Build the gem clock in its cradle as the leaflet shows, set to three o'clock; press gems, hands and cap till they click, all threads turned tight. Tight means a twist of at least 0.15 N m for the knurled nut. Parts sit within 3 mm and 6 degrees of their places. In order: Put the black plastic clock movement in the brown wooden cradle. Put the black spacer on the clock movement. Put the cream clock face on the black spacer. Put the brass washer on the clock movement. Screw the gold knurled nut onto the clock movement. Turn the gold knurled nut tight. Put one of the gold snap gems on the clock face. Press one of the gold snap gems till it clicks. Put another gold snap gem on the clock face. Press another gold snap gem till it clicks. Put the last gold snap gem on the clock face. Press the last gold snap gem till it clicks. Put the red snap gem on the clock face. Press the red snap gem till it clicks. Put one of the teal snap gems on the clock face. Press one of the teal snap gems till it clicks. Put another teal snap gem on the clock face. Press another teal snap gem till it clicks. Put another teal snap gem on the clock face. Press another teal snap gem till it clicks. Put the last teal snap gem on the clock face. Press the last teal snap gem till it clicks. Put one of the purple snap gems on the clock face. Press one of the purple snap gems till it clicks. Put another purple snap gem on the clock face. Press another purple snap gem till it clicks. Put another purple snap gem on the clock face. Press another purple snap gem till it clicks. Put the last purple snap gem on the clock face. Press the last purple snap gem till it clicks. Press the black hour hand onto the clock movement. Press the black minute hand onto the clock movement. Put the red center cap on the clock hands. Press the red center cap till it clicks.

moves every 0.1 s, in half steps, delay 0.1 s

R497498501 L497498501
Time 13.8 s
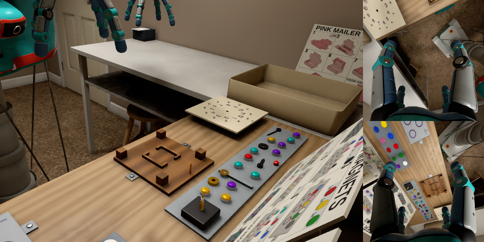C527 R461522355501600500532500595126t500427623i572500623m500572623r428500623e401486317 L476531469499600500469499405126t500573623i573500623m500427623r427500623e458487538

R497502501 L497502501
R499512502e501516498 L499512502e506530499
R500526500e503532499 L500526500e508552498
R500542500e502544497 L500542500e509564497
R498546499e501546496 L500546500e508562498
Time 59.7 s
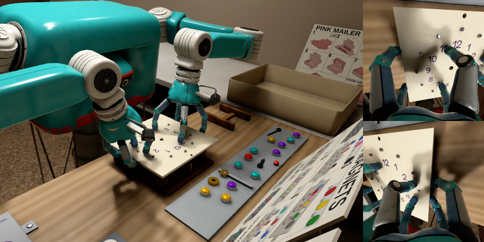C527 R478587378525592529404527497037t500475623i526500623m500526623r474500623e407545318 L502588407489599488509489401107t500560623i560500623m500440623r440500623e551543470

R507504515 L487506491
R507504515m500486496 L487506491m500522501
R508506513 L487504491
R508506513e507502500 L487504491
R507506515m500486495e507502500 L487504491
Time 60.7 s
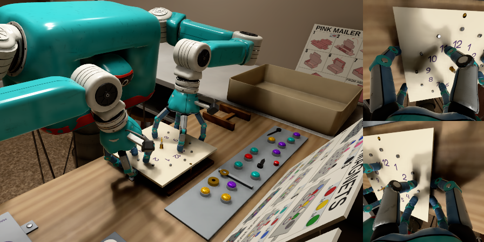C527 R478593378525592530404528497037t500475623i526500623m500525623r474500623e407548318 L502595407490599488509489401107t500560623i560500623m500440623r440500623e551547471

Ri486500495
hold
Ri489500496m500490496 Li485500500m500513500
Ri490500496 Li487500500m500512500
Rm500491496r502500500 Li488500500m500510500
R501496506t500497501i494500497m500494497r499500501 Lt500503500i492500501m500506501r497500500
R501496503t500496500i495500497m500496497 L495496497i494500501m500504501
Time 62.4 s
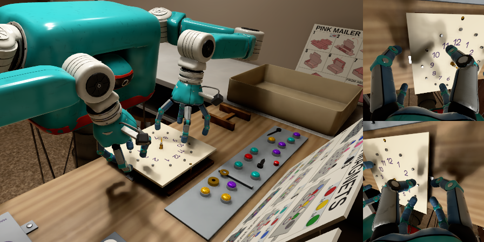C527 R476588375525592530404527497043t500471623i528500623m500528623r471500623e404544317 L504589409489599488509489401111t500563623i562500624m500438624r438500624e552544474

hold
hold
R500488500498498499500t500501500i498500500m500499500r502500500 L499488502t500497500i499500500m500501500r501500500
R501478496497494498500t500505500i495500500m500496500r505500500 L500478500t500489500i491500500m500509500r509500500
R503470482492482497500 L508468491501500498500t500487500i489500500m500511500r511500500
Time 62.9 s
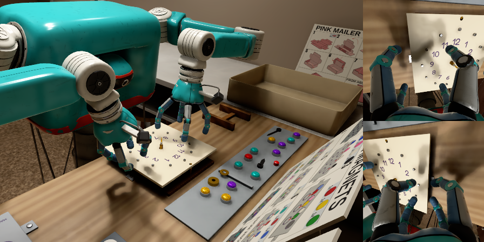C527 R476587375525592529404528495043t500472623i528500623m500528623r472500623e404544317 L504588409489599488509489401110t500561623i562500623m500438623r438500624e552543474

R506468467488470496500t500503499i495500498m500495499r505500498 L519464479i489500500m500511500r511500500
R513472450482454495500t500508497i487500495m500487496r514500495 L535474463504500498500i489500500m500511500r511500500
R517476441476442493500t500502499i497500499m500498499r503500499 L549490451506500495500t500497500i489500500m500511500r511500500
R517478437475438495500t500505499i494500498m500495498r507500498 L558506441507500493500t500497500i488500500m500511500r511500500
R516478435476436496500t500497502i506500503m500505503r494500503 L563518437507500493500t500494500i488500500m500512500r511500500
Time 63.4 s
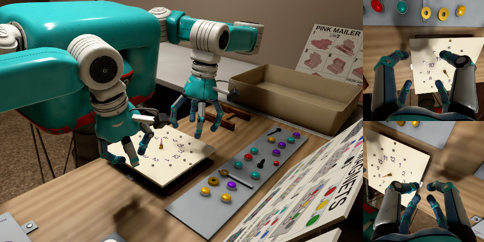C527 R479580363519596523415528455026t500479621i518500621m500519621r482500621e405539317 L513583400492599492509493401081t500549623i545500623m500455623r455500624e551539469

R516480435478434497500m500504502r494500502 L563524437507500493500t500493500i488500500m500512500r512500500
R517480437478432497500 L558526441505500493500t500491500i488500500m500512500r512500500
R517480437480432498500 L546530451505500493500t500488500i487500500m500513500r513500500
R516480435480432501500t500499500 L534530465505500493500t500488500i494500500m500506500r506500500
R516480435482432502500 L519524479503500495500t500487500i494500500m500506500r506500500
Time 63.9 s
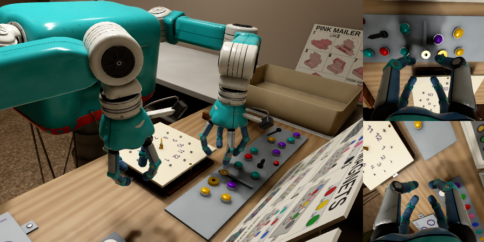C527 R483575345510599512460515410033t500477623i523500623m500523623r477500623e409537318 L529591385498600499508499400051t500536624i528500624m500471624r471500624e543539458

R517480437483432503500 L508518491t500497499i494500498m500506498r506500498
R515480440485436504500 L501512498499500497500t500491496i482500493m500518493r518500493
R513482446488442506500 L499504502t500498499i497500499m500503499r503500499
R508486460491458506500 Lt500490497i491500496m500509496r510500496
R507490476493472503500 Lt500501502i508500503m500493503r493500503
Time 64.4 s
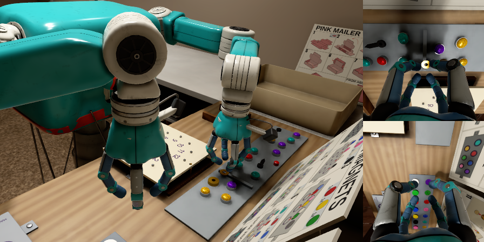C527 R487570328501600502516502401033t500476623i523500623m500523623r476500623e416534319 L531595383500600500508500400029t500525621i517500620m500483620r483500620e540541455

R502496490497486501500 Lt500500501i501500501m500499501r500500501
R499498497 Lt500502502i508500503m500493503r493500503
hold
R499498502 Lr496500501
hold
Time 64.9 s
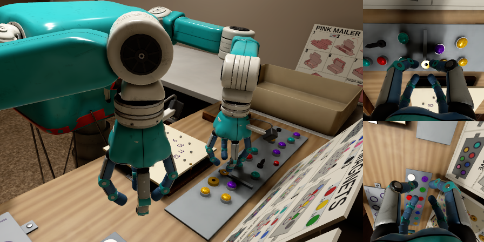C527 R488570326500600500524500403033t500476623i523500623m500523623r476500623e418534319 L531595383500600500508500400033t500524623i522500623m500478623r478500623e541541455

hold
L499498502
L498502499t500497499i495500498m500505498r505500498
L498506499t500498500i499500500m500501500r501500500
L497506498t500497499i496500499m500504499r504500499
L497506498t500494498i492500497m500508497r508500497
L498506499t500501501i501500501m500499501r499500501
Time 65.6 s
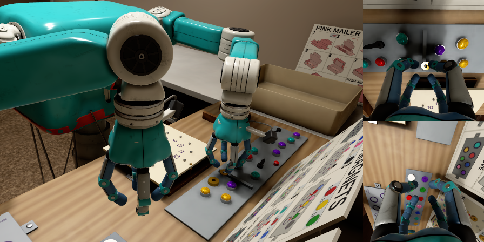C527 R488570326500600500524500403033t500476623i523500623m500523623r476500623e418534319 L531596383500600500508500400029t500522622i521500622m500479622r479500622e540542455

L497508501
L497508501
L497506501
L499506502
L499506502
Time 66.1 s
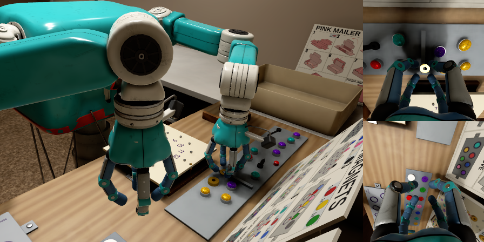C527 R488570326500600500524500403033t500476623i523500623m500523623r476500623e418534319 L531599382500600500508500400030t500522623i522500623m500479623r478500623e540543454

L500506500
L500508500
L499508502
L499496502
Lm500499500
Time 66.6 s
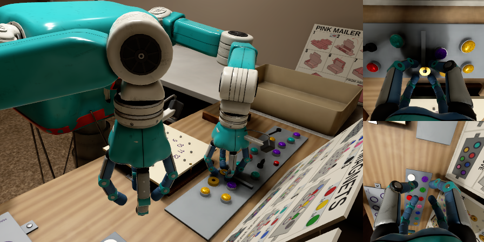C527 R488570326500600500524500403033t500476623i523500623m500523623r476500623e418534319 L531601382500600500508500400031t500522623i522500623m500478623r478500623e540544454

hold
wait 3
L499494502t500498500i498500500m500502500r502500500
L499490502t500489500i490500500m500510500r510500500
L497490501t500497499i496500499m500504499r504500499
Lt500494498i492500497m500508497r508500497
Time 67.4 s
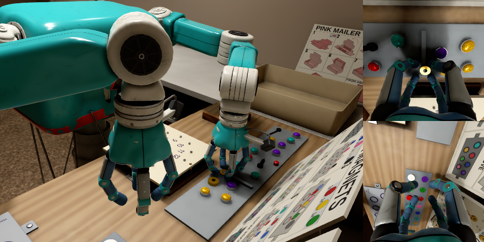C527 R488570326500600500524500403033t500476623i523500623m500523623r476500623e418534319 L531600382500600500508500400027t500520624i520500623m500479623r480500623e540544454

Lt500495500i495500500m500505500r506500500
Lt500496501i497500501m500503501r503500501
Lt500497500i503500501m500499501r498500501
L499500502502500501500t500499498i497500498m500503498r503500498
Lt500497497i494500496m500505496r506500496
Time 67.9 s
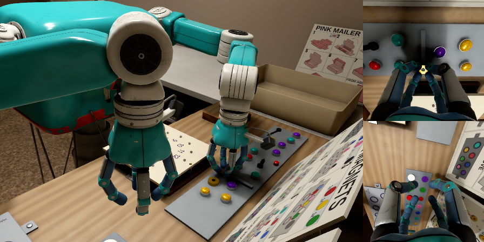C527 R488570326500600500524500403033t500476623i523500623m500523623r476500623e418534319 L530600382500600500508500400014t500513624i514500623m500486623r486500623e540544454

Li495500498
Lt500496499i494500498m500505498
L499496502
L493482503t500499500r505500498
L484464506i495500498
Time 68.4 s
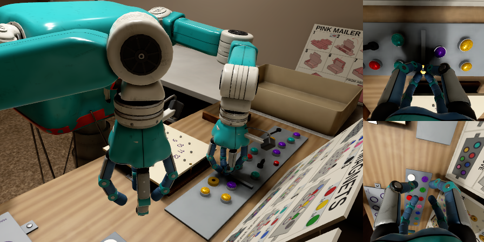C527 R488570326500600500524500403033t500476623i523500623m500523623r476500623e418534319 L530599382500600500508501400009t500510622i513500622m500488621r488500622e540543454

L464448514
L442442521500502500500
L427448525500504500500t500503502i504500503m500495503r495500503
L447472517t500502501i503500502m500497502r497500502
L480490508t500499499i498500499m500502499r502500499
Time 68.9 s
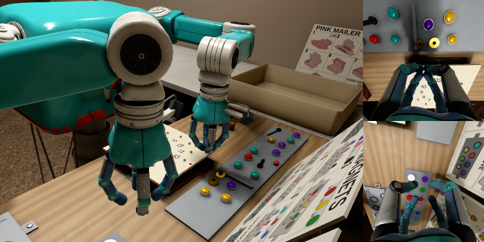C527 R488570326500600500524500403033t500476623i523500623m500523623r476500623e418534319 L517587387500600500506500400008t500511622i510500622m500489621r490500621e541538455

L496498502500500500500t500499501i500500501m500501501r500500501
Lt500498500i497500499m500502499r502500499
Lt500498500i496500499m500503499r503500499
Ri499500500r501500500 L501498498t500508501i509500501m500492501r491500501
Rt500505498i492500497m500493497r507500497 L504500491500496500500t500514501i515500502m500486502r485500502
Rt500502500i499500500m500499500r501500500 L509502480500490500500
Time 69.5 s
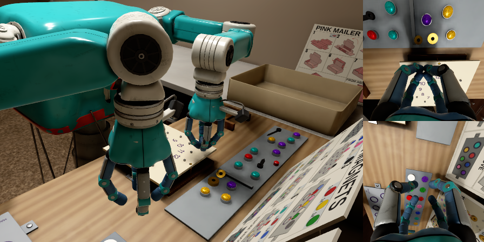C527 R488570326500600500524500403033t500476623i523500623m500523623r476500623e418534319 L517587387500600500507500400007t500510622i509500622m500490621r491500621e541537455

Rt500506498i491500497m500492497r508500497 L517510465500482500500t500508500i509500501
Rt500498501i502500501m500503501r498500501 L521520456500476500500i504500500
Rt500501500i497500500m500498500r502500500 L521526456498474499500
Rt500498501i504500501m500504502r497500502 L519528462498476499500
Rt500501500i498500500m500499500r501500500 L512524476498484499500
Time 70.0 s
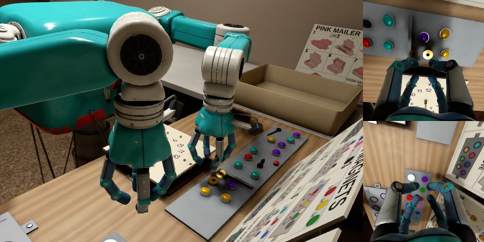C527 R488570326500600500524500403027t500479622i518500622m500520622r480500622e418534319 L522592376500600500526500403034t500524623i523500623m500477623r476500623e533540447

Rt500506498i492500497m500492497r508500497 L505516489500490500500
Rt500500501i502500501m500501501r499500501 L502508497
Rm500502501r498500501 L500502500
hold
Rm500502501
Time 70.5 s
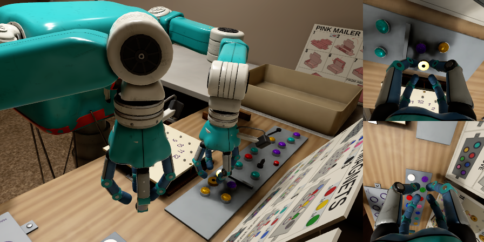C527 R488570326500600500524500403024t500481623i518500622m500519622r482500622e418534319 L523596374500600500532500405034t500524623i523500623m500477623r476500623e531541446

hold
hold
L499498502
L499502502498500499500
L499506502
L499508502
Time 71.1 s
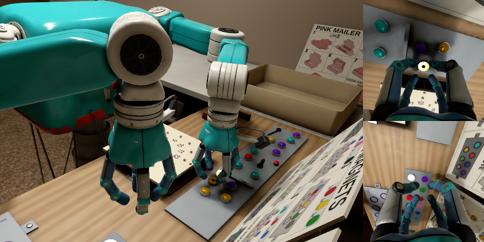C527 R488570326500600500524500403028t500480623i521500623m500521623r480500623e418534319 L523597374500600500532500405034t500524623i523500623m500477623r476500623e531541446

L498508499
L498508499
L499508502
L499508502
L499508502
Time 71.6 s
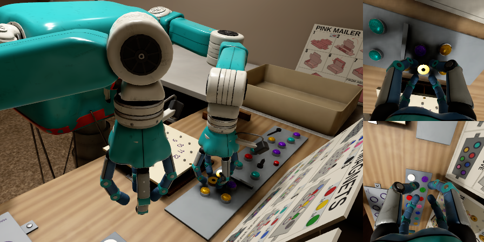C527 R488570326500600500524500403028t500480623i521500623m500521623r480500623e418534319 L523600374500600500532500405034t500524623i523500623m500477623r476500623e531543446

L499508502
L499506502
L499496502
hold
hold
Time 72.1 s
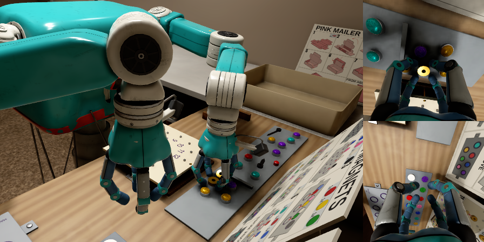C527 R488570326500600500524500403028t500480623i521500623m500521623r480500623e418534319 L523601374500600500532500405034t500524623i523500623m500476623r476500623e531544446

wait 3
Rt500506500i495500500m500495500r504500500 L498500499t500495500i495500500m500505500r505500500
hold
Rt500506500i494500500m500495500r504500500 L499500502t500495500i495500500m500505500r505500500
Rt500506500i494500500m500494500r505500500 L499502502t500496500i495500500m500506500r506500500
Rt500506500i494500500m500495500 Lt500497499i495500498m500507498r506500498
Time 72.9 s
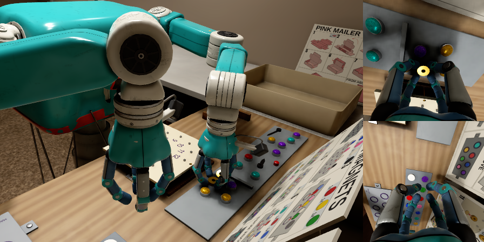C527 R488570326500600500524500403017t500486624i516500624m500516623r483500623e418534319 L523601374500600500532500405026t500519623i519500623m500479623r480500623e531544446

Rt500506500i494500500m500494500r505500500 Lt500495498i493500497m500509497r507500497
Rt500506499i494500499m500494499r505500500 Lt500495498i492500497m500509497r507500497
Rt500506499i494500499m500494499r505500500
Rt500505500i494500500m500494500r505500500
Rt500504500i494500500m500495500r505500500 L500500500
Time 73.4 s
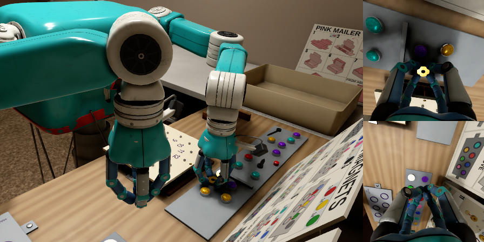C527 R488570326500600500524500403001t500494623i509500624m500508623r490500623e418534319 L523601374500600500532500405022t500517623i517500623m500482623r482500623e531544446

Ri494500499m500495500r506500500 L500494500r507500497
R501498503500502500500m500495499r507500499 L500488500
R506500512500510500500t500506497i490500495m500493496r507500496e506492502 L499474504500496500500
R515506525500520500500m500493496e514486505 L500462514500488500500
R530514545500538500500e530496509 L502456533498472499500
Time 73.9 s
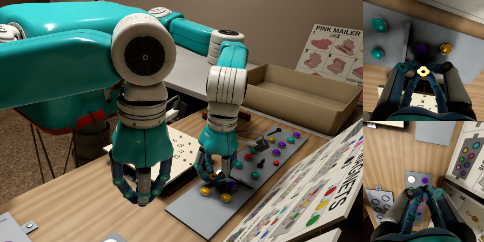C527 R490571328500600500517501401000t500494625i508500625m500506624r492500624e419532320 L523597375500600500536500407021t500517623i517500623m500482623r482500623e533542447

R543520564498556499500t500506497i490500495m500492496r508500496e550504515 L504454551498456499500
R551528574499566502500 L505462569500442500500
R555526579500570500500 L507466581500432500500
R555530582500572500500r507500496 L508478591502426501500
R556528580498572499500t500506496 L508482593501426503500
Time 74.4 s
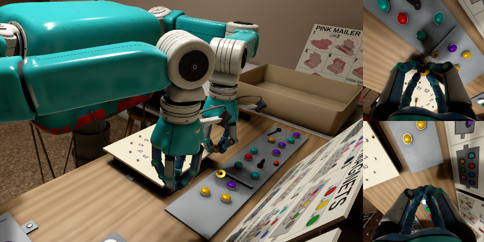C527 R504579348500600501458500409000t500495624i508500625m500506624r492500624e435535326 L525588394501600499580499440021t500517623i517500623m500482623r482500623e547538463

R556528580498572499500i491500495 L507484592500426500500
R555528582498574499500 L507486592500426500500
R556528580498574499500t500505497 L507484592502426501500
R555528579500572500500m500493496 L507486592502426501500
R552526575500568500500 L506486587500430500500
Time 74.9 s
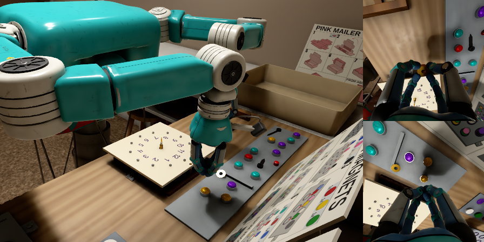C527 R518587367500600500413500450000t500494624i508500625m500506624r492500624e450539336 L527584417501600500600499498021t500517623i517500623m500482623r482500623e555536481

R547524569498562499500 L506486579500438500500
R534516553498548499500i492500496 L505488559502454501500
R522510532498530499500 L502492536502470501500
R510504514501514498500t500505497 L500496514500484500500
R501502506
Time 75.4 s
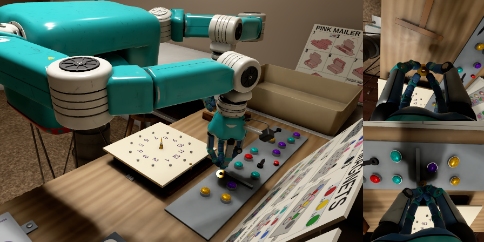C527 R528592381499600499400499492000t500494624i508500625m500506624r492500624e463542350 L529582432500600500591500541021t500517623i517500623m500482623r482500623e559534497

R499500502 Li493501497m500507497r506501498
Rr506500497
Ri493500496 L499496502
Rt500504497 Li493501497r507501497
Li493501497r507501497
Rm500494496 Li493501497r507501497
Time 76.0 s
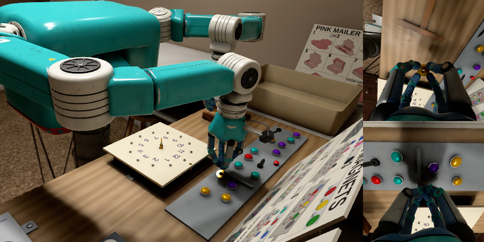C527 R528593381500600500400500493000t500494623i508500625m500506624r492500624e463542350 L529582433500600500591500542021t500517623i517500623m500482623r482500623e559534498

R497498501 Li493501497r506501497
R497502498 Li493501497r506501497
R495506497 Li493501497r506501497
R493506495 Li493501497r506501498
R493506495 Li493501497r506501498
R493506495 Li493501497r506501498
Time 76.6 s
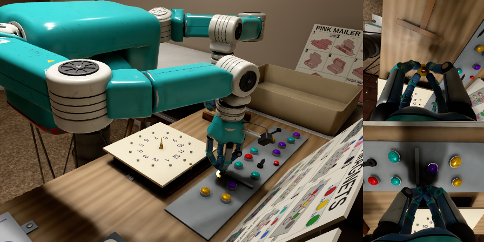C527 R528594380500600500400500493000t500494623i508500624m500506623r492500624e462543349 L529582433500600500591500542021t500517623i517500623m500482623r482500623e559534498

R495506497 Li493502497r507502497
R495506497 Li493502497r507502497
R495506497498500499500i494500497 Li493502497r507502497
R497506501 Li493502497r506502497
R499506502 Li493502497r506502497
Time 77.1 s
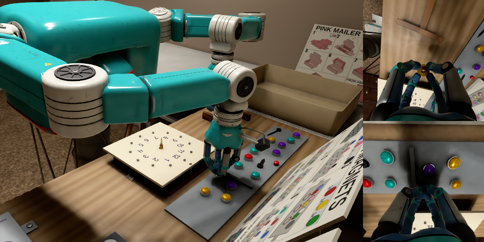C527 R527597379500600500400500493000t500494623i508500624m500506623r492500624e461544348 L529582433500600500591500542021t500517623i517500623m500482623r482500623e559534498

R499508502t500504497i494500496m500494497 Li493502497r506502498
R497508501 Li493502497r506502498
R499496502 Li493502497r506502498
Ri494500497 Li493502497r507502497
Rr505500497 Li493502497r507502497
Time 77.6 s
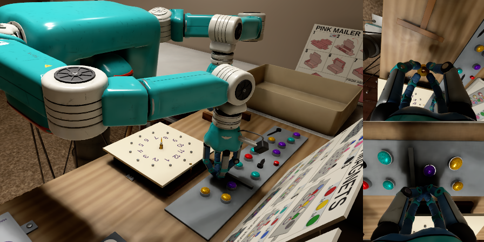C527 R527598379501600500400500493000t500494623i508500624m500506623r492500623e461545348 L529582433500600500591500542021t500517623i517500623m500482623r482500623e559534498

R497498501t500503498 Li493502497m500506497r507502497
Li493502497r506502498
Li493502497r506502498
Li493502497r506502497
Li493502497r507502497
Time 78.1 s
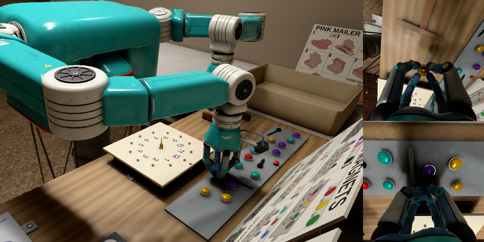C527 R527598379500600500400500493000t500494622i508500624m500506623r492500623e461545348 L529582433500600500591500542021t500517623i517500623m500482623r482500623e559534498

R497498498 Li493502497r507502497
R496500495 Lt500495498i493502497r506502498
R494502491 Li493502497r506502498
R491502489 Li493502497r506502498
R490500486m500495497 Lt500496498i493502497r507502497
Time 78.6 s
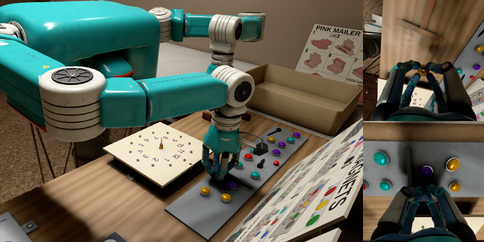C527 R526599378500600500400500493000t500494622i508500624m500506623r492500623e460545347 L529582433500600500591500542021t500516623i517500623m500482623r482500623e559534498

R490498486 Li493502497r507502497
R491496489 Li493502497m499506498r507502497
R492496490 Li493502497m499506498r507502497
R496496492 Li493502497m499506498r507502497
R497496498 Li493502497r507502497
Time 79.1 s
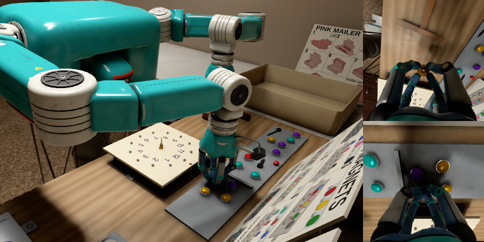C527 R524599374500600500400500493000t500494622i508500624m500506623r492500623e458545344 L529582433500600500591500542021t500516623i517500623m500482623r482500623e559534498

Li493502497m499506497r507502497
Li493502497m499506497r507502497
Li493502497m499506497r507502497
Ri495500497 Li493502497m499506498r506502497
R499494502t500499499i500500498m500500498r501500498 Li493502497m499506498r506502497
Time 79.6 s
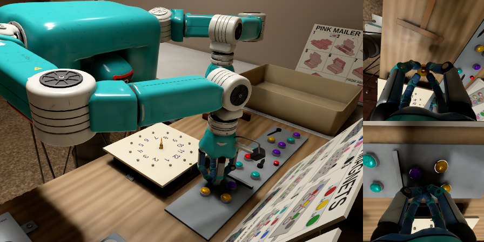C527 R524599374500600500400500493000t500494622i508500624m500506623r492500623e457545344 L529582433500600500591500542021t500517623i517500623m500482623r482500623e559534498

R501488503501502503500t500489500i510500500m500510500r492500500 Li493502497m499506498r506502498
R504482505t500482500i518500500m500517500r485500500 Li493502497m499506498r507502498
R506482509500500500500m500516501r486500501 Li493502497m499506498r507502498
R506484509i511500501 Li493502497m499506497r507502497
R505486506i504500500 Li493502497m499506497r507502497
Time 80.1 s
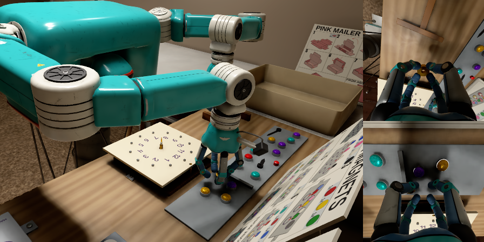C527 R525596375499600500400499493030t500477622i523500623m500521623r479500623e459544345 L529582433500600500591500542021t500516623i517500623m500482623r482500623e559534498

Rt500500501m500501500r499500500 Li493502497m499506497r507502497
Ri499500500 Li493502497m499506498r506502497
R499498502 Li493502497m499506498r506502497
Rt500501500i499500500 Li493502497m499506498r506502497
Ri499500500 Li493502497m499506498r507502497
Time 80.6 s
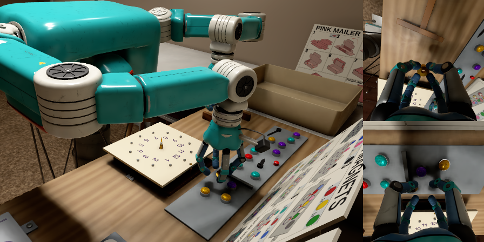C527 R525595376499600500400499493033t500476623i524500624m500523623r477500623e460543346 L529582433500600500591500542021t500516623i517500623m500482623r482500623e559534498

Ri499500500 Li493502497m499506498r507502497
Rt500503500i496500500m500497500r504500500 Li493502497m499506497r507502497
R499496504t500505500i494500500m500495500r506500500 Li493502497m499506497r507502497
R502496508499498497500i494500500 Li493502497m499506497r507502497
R505496513t500505500i494500500m500495500r506500500 Li493502497m499506498r506502498
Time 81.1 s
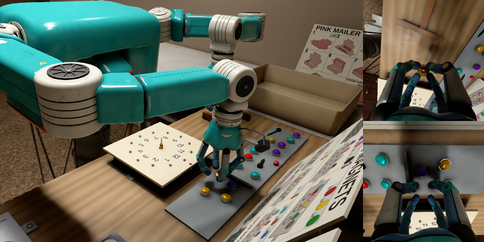C527 R526595376500600500400500493027t500480623i520500624m500520623r480500624e460543346 L529582433500600500591500542021t500517623i517500623m500482623r482500623e559534498

R509496516t500505500i494500500m500495500r506500500 Li493502497m499506498r506502497
R511496520t500505500i494500499m500495500r506500499 Li493502497m499506498r507502497
R512498521t500505500i493500499m500495500r506500499 Li493502497m499506498r507502497
R511498520t500505500i494500500m500495500r506500500 Li493502497m499506498r506502498
R510498517t500505500i495500500m500495500r505500500 Li493502497m499506498r506502498
